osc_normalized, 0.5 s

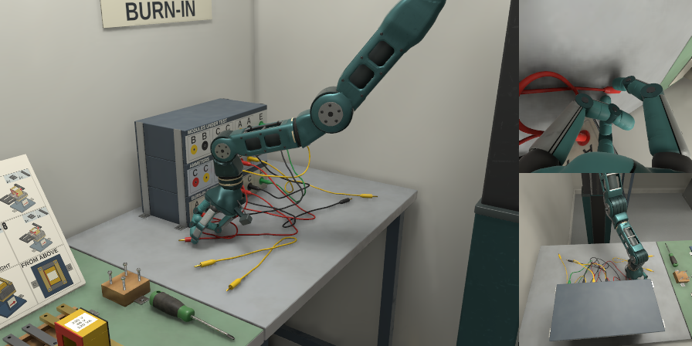R 540 221 860, 40 42 -82, 57 59 58, 30, tips 0 30 106, 17 10 152, -17 10 152. Base. Camera -256 1079 1441, 55 -77 -34, -82 -58 -1

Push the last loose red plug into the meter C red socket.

[0.000, 0.000, 0.000, 0.000, 0.000, 0.000, 0.82, 0.000, 0.000, 0.000, -0.153, -0.090, -0.100, 0.153, -0.090, -0.100, 0.000, 0.000, 0.000]
